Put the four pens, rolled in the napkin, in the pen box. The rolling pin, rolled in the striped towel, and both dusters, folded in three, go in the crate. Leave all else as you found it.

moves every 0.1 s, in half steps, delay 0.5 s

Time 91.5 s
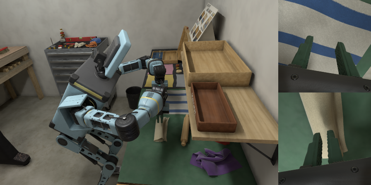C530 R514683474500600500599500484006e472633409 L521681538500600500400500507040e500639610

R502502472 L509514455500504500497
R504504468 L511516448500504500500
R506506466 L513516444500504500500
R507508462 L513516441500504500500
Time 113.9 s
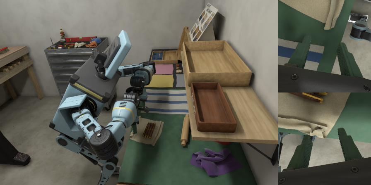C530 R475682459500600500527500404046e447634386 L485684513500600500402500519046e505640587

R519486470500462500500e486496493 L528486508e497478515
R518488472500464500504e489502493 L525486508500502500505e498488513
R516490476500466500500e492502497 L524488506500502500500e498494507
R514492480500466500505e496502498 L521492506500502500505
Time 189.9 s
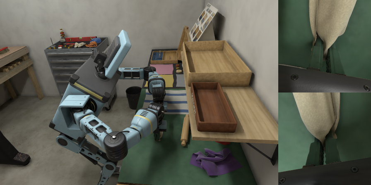C530 R507699454500600500599500484006e459644394 L515700500500600500401500515007e505648575

R501474502 L499474498
R500474503 L499476498
R500480503 L500480500
R500486500 L500486500
R500492500 L502492499
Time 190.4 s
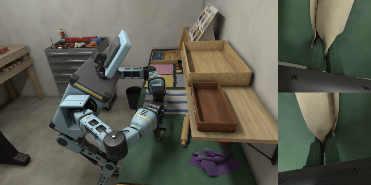C530 R507696454500600500599500484006e459643394 L515697500500600500401500515007e505647575

hold
hold
hold
hold
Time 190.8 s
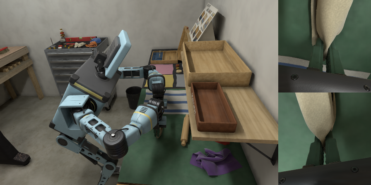C530 R507691454500600500599500484006e459641394 L515693499500600500401500515007e505645575

hold
hold
R500496500 L500496500
R500488500e500500500 L500488500e497498500
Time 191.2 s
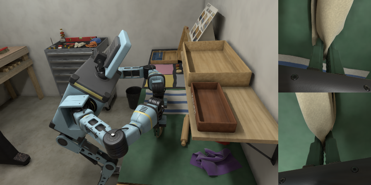C530 R507690454500600500599500484006e459641394 L515692499500600500401500515007e505644575

R500476500499500498500e500498503 L500476500499500498500e496496498
R500468500e498492504 L500468500e495490497
R500462500e498486504 L498460501e493482495
R502452499e500480506 L500452500e492476494
R500448500e500476506 L500446500e492470494
R500450500e500472506 L499450498e492468494
R500454500e498470504 L499454498e493468495
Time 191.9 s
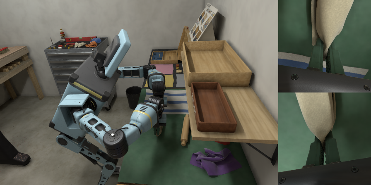C530 R507687454500600500599500484006e459640395 L515688499500600500401500515007e505643574

R500464500e498474504 L500466500502500499500e495472497
R500468500e498476504 L501468502e495474497
R501464502e498474504 L500464500e493472498
R501462502e495470504 L500460500e493468498
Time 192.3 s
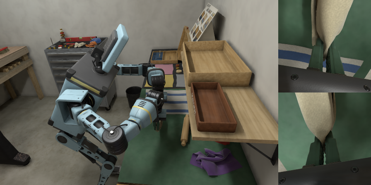C530 R507676454500600500599500484006e459635396 L515677499500600500401500515007e503637573

R500458500500500497500e495466504 L500458500e492464499
R500454500e495462504 L500454500e492460499
R500456500e497462505 L500456500499500498500e492460499
R500456500e497462505 L500456500e492462499
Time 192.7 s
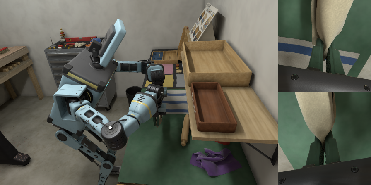C530 R507668454500600500599500484006e458629397 L515670499501600500401501515007e502631572

R500456500e495464507 L500456500e490462498
R500452500e495460507 L499452498e489458496
R500456500e492460506 L499454498e489456496
R500458500e492460506 L500458500e487458498
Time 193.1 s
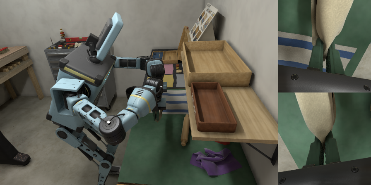C530 R507659454502600500599498484006e457621398 L515660499501600500401501515007e500623572

R500458500e491460508 L500458500e485458497
R500454500499500498500e489458509 L500456500e483454496
R500456500e488456510 L500456500e482454497
R500458500e488458510 L500458500e479456497
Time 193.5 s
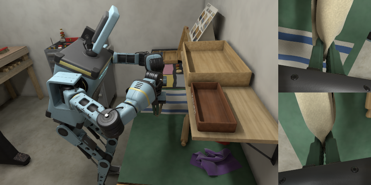C530 R507649454502600500599498484006e456613399 L515650499502600500401502515007e498614571

R500460500e486460512 L500458500e476458494
R500462500e485462516 L499462498e474460494
R500472500501500502500e483466517 L499472498e469464492
R499482498e482472518 L500482500e467468492
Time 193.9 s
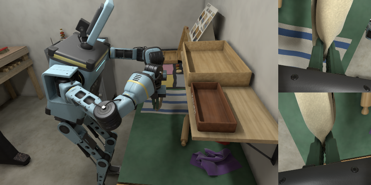C530 R507639454502600499599498484006e454604401 L515641499502600500401502515007e494604571

R498496501500500503500e487490516 L500494500500500503500e475486492
R500506500e498506510 L500506500e489506493
L500510500
hold
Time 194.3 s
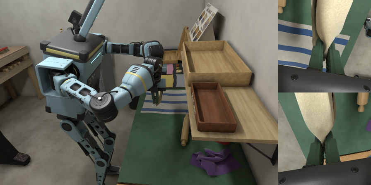C530 R507631454502600499599498484006e451596404 L515632499501600500401501515007e489595569

R500490500
hold
hold
hold
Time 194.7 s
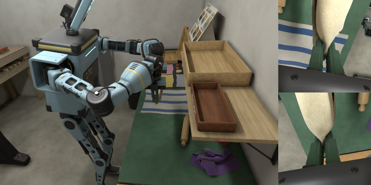C530 R507632454499600500599500484006e450596407 L515633499499600500401499515007e485595568

hold
R500486506 L500486506
R496476511e504478502 L498476513e505478512
R496466517e507464502 L496468517e507466518
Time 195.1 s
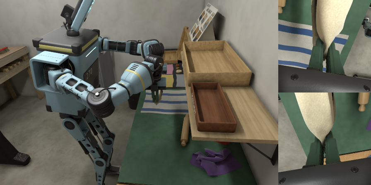C530 R507631454500600500599500484006e450595407 L515632499500600500401500515007e485595568

R497462518e507456502 L496462520e508458522
R495458522501500502500e510454505 L495458522501500502500e508456525
R495452522e508450506 L497452524e506450526
R495448525e508444509 L495450525e503444529
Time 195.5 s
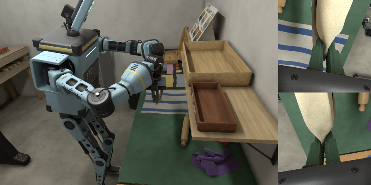C530 R507629455500600500599500484006e450594407 L515631500500600500401500515007e486593569

R495446525e505438512 L494446526e500438531
R494446526e505442515 L492446528e496434529
R495446528e503444516 L493446529e495442528
R495446528e504454517 L494448526e495450525
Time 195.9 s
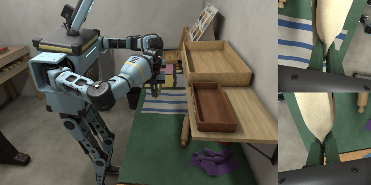C530 R506621459500600500599500484006e452584408 L514623504500600500401500515007e487584574

R495448525e506464519 L495448525e493452522
R494452524e504462517 L495450525e493458519
R495452522e500456518 L497452524e490460519
R497460521e501464517 L494462521e490462516
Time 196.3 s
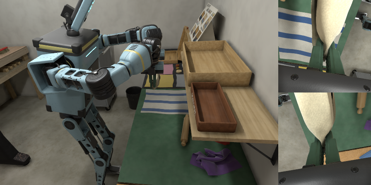C530 R505610465500600500599500484006e453571411 L512611510500600500401500516007e487571581

R497464518e502474514 L496464517e489466512
R496476514e501482510 L498474513
R499480508e497478508 L499480508
R500490503 L500490506
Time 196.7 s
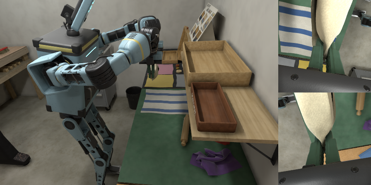C530 R504599470500600500599500484006e454563415 L511601515500600500401500516007e485562586

hold
hold
hold
R500498500
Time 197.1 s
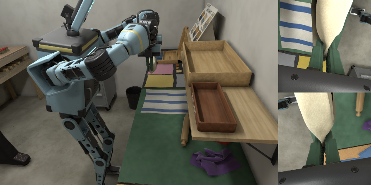C530 R503593474500600500599500484006e454558418 L511594518500600500401500516007e484557588

hold
hold
hold
B501499500
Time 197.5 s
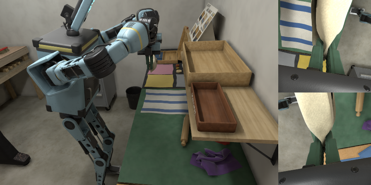C530 R503592474500600500599500484006e454557418 L510593519500600500401500516007e483557588

B501498500
B501498500
B501498500
B501497500
B501497500
B501497500
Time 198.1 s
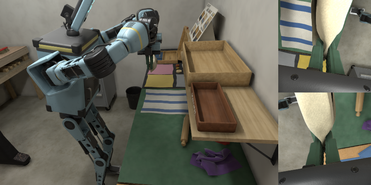C530 R503592474500600500599500484006e454557417 L511593519500600500401500516007e484557588

B502497500
B502496500
B502496500
B502496500
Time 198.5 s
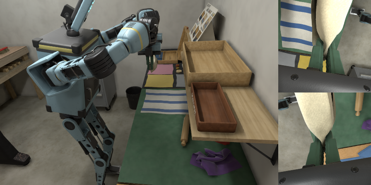C530 R503592473500600500599500484006e454557416 L511593518500600500401500516007e484557587

B502496500
B502495500
B502495500
B502495500
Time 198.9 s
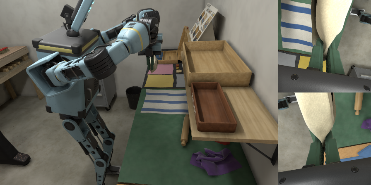C530 R504592471500600500599500484006e455557415 L511593516500600500401500516007e484557585

B502495500
B502495500
B502495500
B503495500
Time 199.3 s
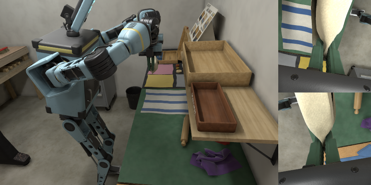C530 R505592469500600500599500484006e455557413 L512593514500600500401500516007e485557583

B503495500
B502495500
B502495500
B502496500
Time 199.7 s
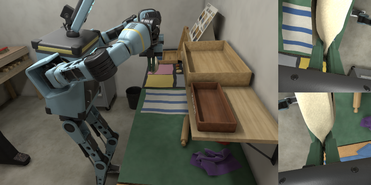C530 R505592467500600500599500484006e456557410 L513593512500600500401500516007e486557581

B502496500
B502496500
B502496500
B502496500
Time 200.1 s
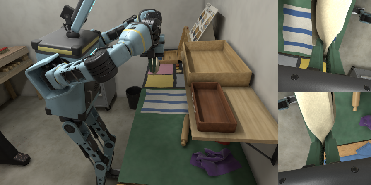C530 R506592465500600500599500484006e457557408 L513593509500600500401500516007e486557578

B502496500
B502496500
B501497500
B501497500
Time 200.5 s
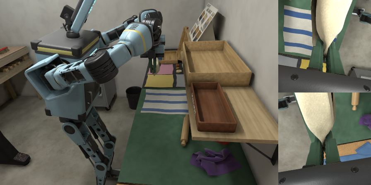C530 R506592463500600500599500484006e457557406 L514593507500600500401500516007e487557577

B501497500
hold
B501498500
hold
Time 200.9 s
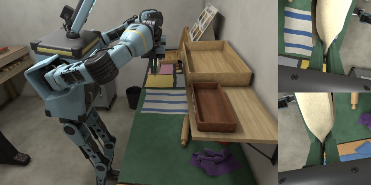C530 R507592461500600500599500484006e458557405 L514593506500600500401500516007e487557575

hold
B500499500
hold
hold
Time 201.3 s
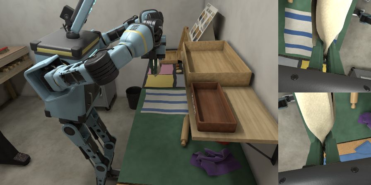C530 R507592460500600500599500484006e458557404 L515593504500600500401500516007e488557574

hold
B501499500
hold
B501499500
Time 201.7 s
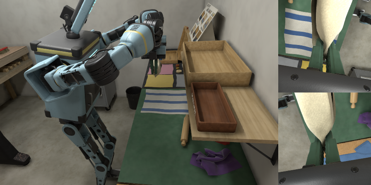C530 R507592459500600500599500484006e458557403 L515593504500600500401500516007e488557573

B501498500
B501497500
B501497500
B501497500
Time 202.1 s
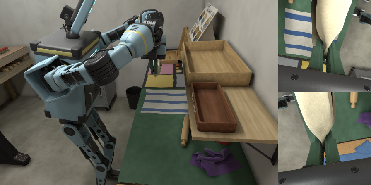C530 R507592459500600500599500484006e458557403 L515593504500600500401500516007e488557573

B502497500
B502497500
B502496500
B502496500
